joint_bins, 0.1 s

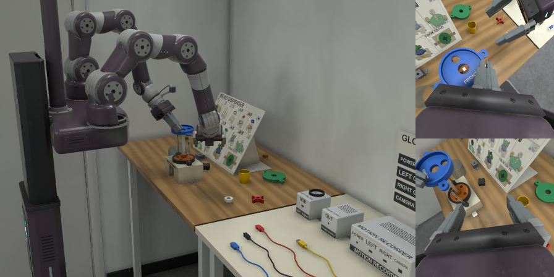R joints -9 40 45 78 109 43 20, 502 22 185, 32 69 -65, 91 -42 0, 94. L joints 14 4 72 92 107 39 15, 417 140 221, 47 -51 -72, -74 -67 0, 3. Torso joints 858. Base. Camera -287 -1708 803, 39 87 -30, 91 -41 0

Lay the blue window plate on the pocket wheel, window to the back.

128 128 128 128 128 128 128 255 129 131 129 125 127 130 127 0 128 128 128 128
